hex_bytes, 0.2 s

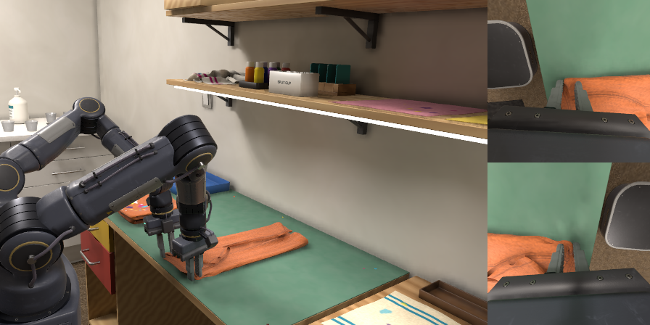R -114 599 1106, 3 99 11, -72 10 -69, 16. L -212 600 1239, 11 99 -1, 88 -10 47, 20. Base. Camera 615, 1 24 97, 100 -4 0

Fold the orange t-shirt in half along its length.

7FE8007F3800800800DE0800800800800800800DF5800800800
